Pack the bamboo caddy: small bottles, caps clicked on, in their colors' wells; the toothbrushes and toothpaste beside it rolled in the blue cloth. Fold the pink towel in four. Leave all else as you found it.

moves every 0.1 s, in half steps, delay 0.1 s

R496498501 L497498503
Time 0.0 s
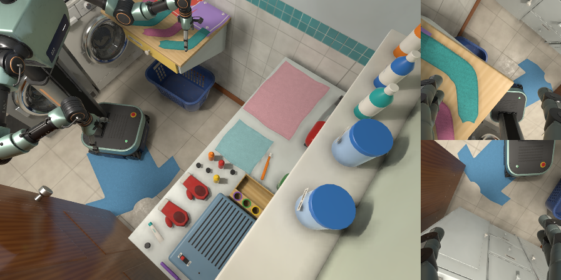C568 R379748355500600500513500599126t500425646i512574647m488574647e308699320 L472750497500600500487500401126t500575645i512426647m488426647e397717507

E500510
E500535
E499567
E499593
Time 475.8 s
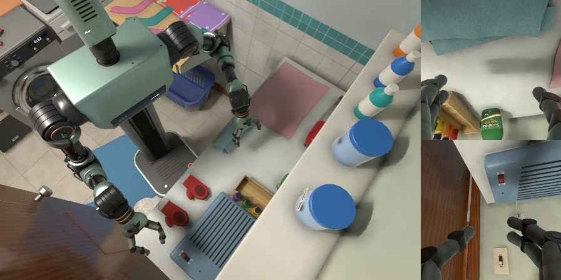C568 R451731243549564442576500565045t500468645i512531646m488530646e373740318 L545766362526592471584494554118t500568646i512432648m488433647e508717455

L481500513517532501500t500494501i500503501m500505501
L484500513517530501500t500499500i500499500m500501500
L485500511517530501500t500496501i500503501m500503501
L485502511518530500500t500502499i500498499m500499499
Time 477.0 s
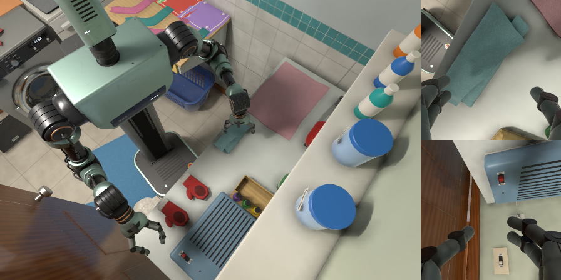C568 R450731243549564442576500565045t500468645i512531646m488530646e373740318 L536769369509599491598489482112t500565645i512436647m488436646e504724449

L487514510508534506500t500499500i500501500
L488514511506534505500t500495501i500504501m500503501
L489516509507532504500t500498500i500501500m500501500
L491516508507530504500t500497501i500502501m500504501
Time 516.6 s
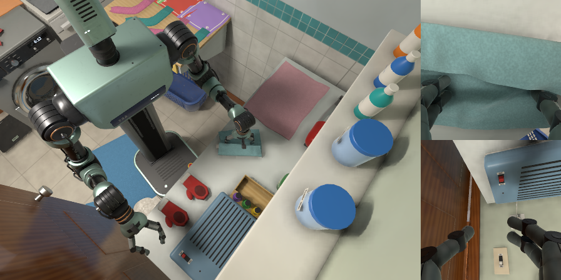C568 R450731243549564442576500565045t500468645i512531646m488530646e373740318 L538788362501600500400501493110t500565646i512437647m488437647e491738427

L496504507498474499500
L497502510500474497500i500501500
L497502510501476498500t500499500
L498502506500480500500m500499500
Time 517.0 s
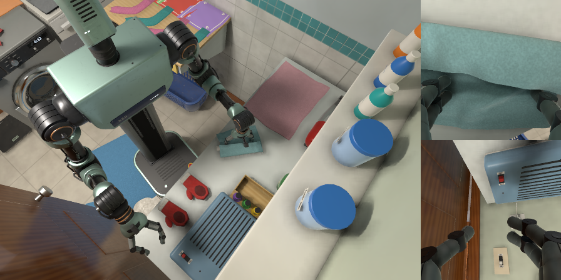C568 R450731243549564442576500565045t500468645i512531646m488530646e373740318 L537788364501600500403501475109t500564646i512437647m488437647e491737429

L498502506500484500500
L499502504501488498500t500499500i500499500
hold
Lm500501500
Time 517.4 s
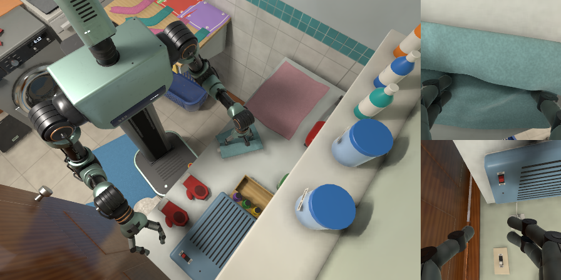C568 R450731243549564442576500565045t500468645i512531646m488530646e373740318 L537788364501600501406501466110t500564645i512438647m488437647e491737429

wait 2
L497502503498498499500
L496502507498494499500
L492502512500490500500i500499500
L491502516501488498500
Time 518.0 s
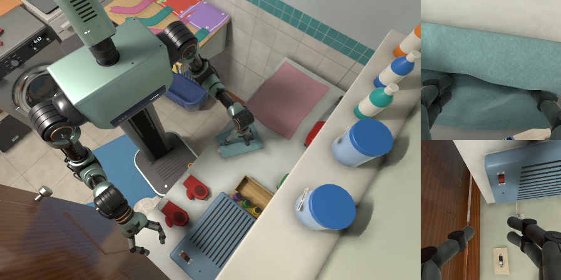C568 R450731243549564442576500565045t500468645i512531646m488530646e373740318 L537789365501600500407501464109t500564645i512438647m488437646e491737430

L490502518501486498500
L490504521500484500500
L489504522500484500500
L489502522501482498500
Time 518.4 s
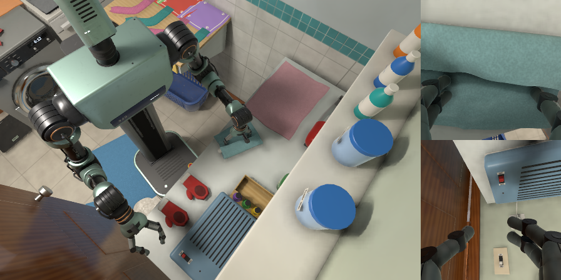C568 R450731243549564442576500565045t500468645i512531646m488530646e373740318 L535789368501600500411501455110t500564645i512437647m488437646e491735434

L489502522503482500500
L489502522502484501500
L489504522500484500500
L489502522501484498500t500498501
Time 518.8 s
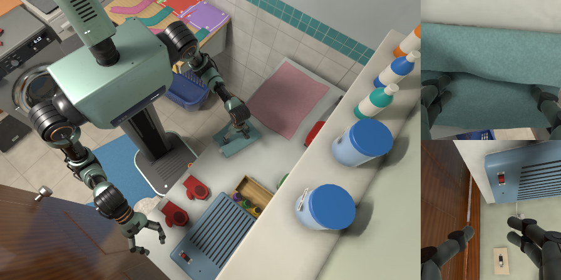C568 R450731243549564442576500565045t500468645i512531646m488530646e373740318 L533789371501600500417501444110t500564645i512437647m488437646e491734439

L486502522500484500500m500500501
L488504521500484500500
L489502522503484500500
L489502522503484500500
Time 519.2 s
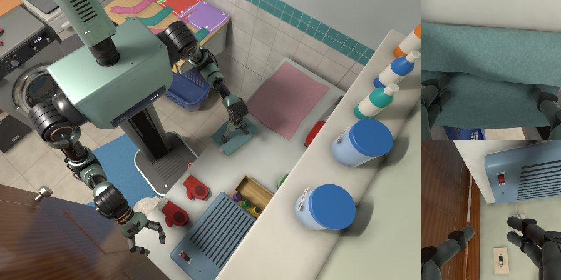C568 R450731243549564442576500565045t500468645i512531646m488530646e373740318 L531789375501600500425501434110t500564646i512437647m488437647e491731444

L489504522500484500500m500501500
L490504521500484500500
L490502518502488501500i500501500
L493502515503490500500
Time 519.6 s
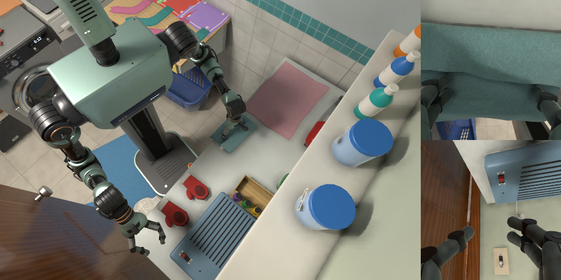C568 R450731243549564442576500565045t500468645i512531646m488530646e373740318 L529789379501600500433501426110t500564646i512437647m488437647e491728449

L494502510
L496502507500496500500
Lt500497500
Lm500500499
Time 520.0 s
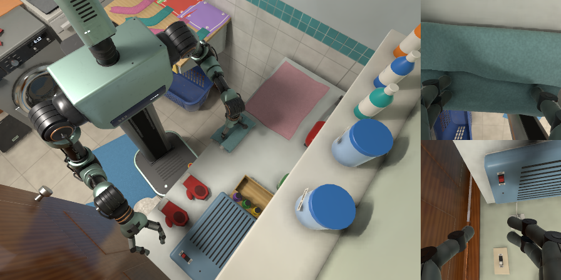C568 R450731243549564442576500565045t500468645i512531646m488530646e373740318 L528788380501600500437501423110t500564646i512438647m488437647e492727451

hold
hold
L498502506i500499500
L498502512
L500502516
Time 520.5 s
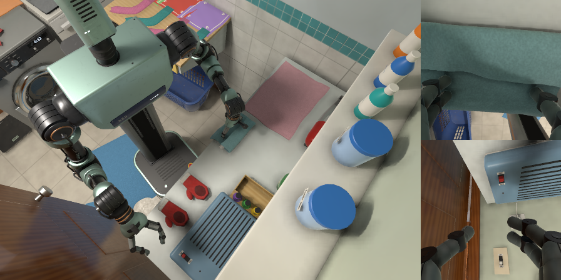C568 R450731243549564442576500565045t500468645i512531646m488530646e373740318 L528789381501600500437501423108t500563645i512438647m488437646e492726451

L499502517
L499502517t500499501m500500501
L500502513
L499502507
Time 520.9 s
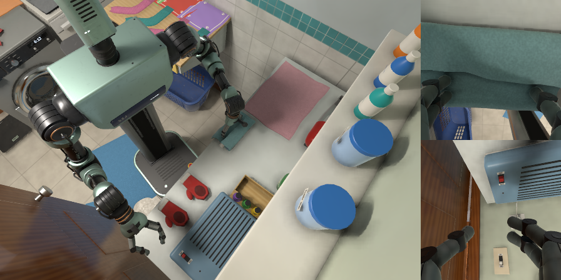C568 R450731243549564442576500565045t500468645i512531646m488530646e373740318 L528789383501600500437501423109t500563645i512437647m488437646e494723455

hold
hold
L499478504
L497454503t500495500i500503500m500503500
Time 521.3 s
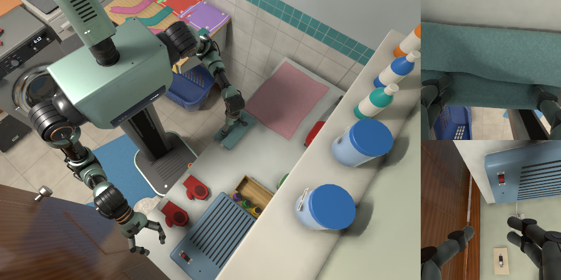C568 R450731243549564442576500565045t500468645i512531646m488530646e373740318 L528788384501600500437501422109t500564646i512437647m488437647e494723455

L492450488498502499500t500490501i500508501m500507501
L485460474497502497500t500483502i500514502m500513502
L475468452t500499500i500505500m500504500
L468474439498500496500t500499499i500503499m500502499
